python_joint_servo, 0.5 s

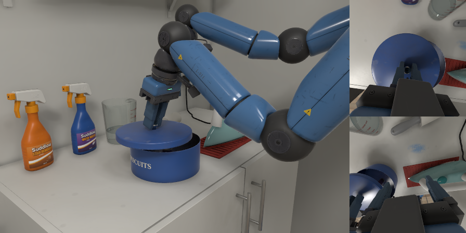R joints -21 59 53 0 -112 21, 676 10 1054, 0 0 -100, 0 -100 0, 94. L joints 1 26 103 0 -109 -1, 619 228 1005, 34 0 -94, 0 -100 0, 20. Torso joints 687. Camera 104 740 1217, 63 -73 -26, -76 -65 -1
right.servo_j([-0.362, 1.024, 0.927, 0.000, -1.952, 0.362])
right.gripper.move(0.094)
left.servo_j([0.025, 0.459, 1.801, 0.006, -1.911, -0.020])
left.gripper.move(0.020)
torso.move(0.687)

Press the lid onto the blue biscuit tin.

right.servo_j([-0.362, 1.023, 0.929, 0.000, -1.952, 0.362])
left.servo_j([-0.070, 0.455, 1.771, -0.024, -1.876, 0.059])
left.gripper.move(0.011)
